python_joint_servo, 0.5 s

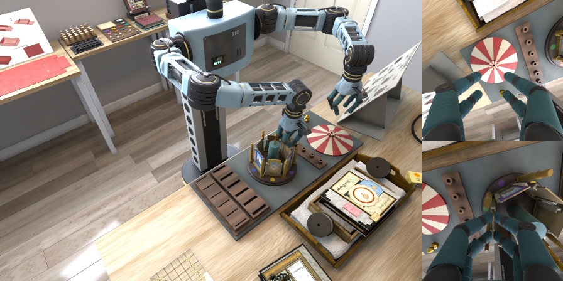R joints 91 7 -103 80 -87 77 -9, 464 35 127, 0 0 -100, -15 -99 0, 0, tips 19 -5 131, 19 7 131, -19 6 131, -19 -7 130. L joints 85 56 -84 98 -93 92 -72, 496 270 187, 0 0 -100, -40 -92 0, 36, tips 19 26 131, 19 -26 131, -19 -26 131, -19 26 131. Torso joints 684. Base. Camera 932 -556 870, -62 34 -71, 54 84 -7
right.servo_j([1.591, 0.122, -1.796, 1.398, -1.512, 1.352, -0.150])
right.gripper.move(0.000)
right.move_thumb(0.019, -0.005, 0.131)
right.move_index(0.019, 0.007, 0.131)
right.move_middle(-0.019, 0.006, 0.131)
right.move_ring(-0.019, -0.007, 0.130)
left.servo_j([1.480, 0.983, -1.465, 1.709, -1.620, 1.604, -1.256])
left.gripper.move(0.036)
left.move_thumb(0.019, 0.026, 0.131)
left.move_index(0.019, -0.026, 0.131)
left.move_middle(-0.019, -0.026, 0.131)
left.move_ring(-0.019, 0.026, 0.131)
torso.move(0.684)
base.move(0.000, 0.000, 0.000)

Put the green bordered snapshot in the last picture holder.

right.servo_j([1.578, 0.119, -1.806, 1.393, -1.524, 1.337, -0.149])
right.move_thumb(0.019, -0.007, 0.131)
right.move_index(0.019, 0.010, 0.131)
right.move_middle(-0.019, 0.008, 0.131)
right.move_ring(-0.019, -0.009, 0.131)
left.move_middle(-0.019, -0.027, 0.131)
